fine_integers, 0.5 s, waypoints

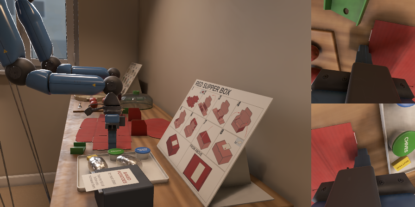R 514 -282 13, 0 -17 -98, 1 -98 17, 0. L 510 286 13, 0 17 -98, 1 -98 -17, 0. Base. Camera 527 -1199 359, 15 97 -19, 99 -14 4
51377,-28201,1348,29679,122,59,0,50952,28592,1347,-29668,-110,49,0,0,0,0

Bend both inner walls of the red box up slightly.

51388,-27263,4307,29707,126,50,130,50940,27663,4197,-29706,-80,68,34,3,-12,-2
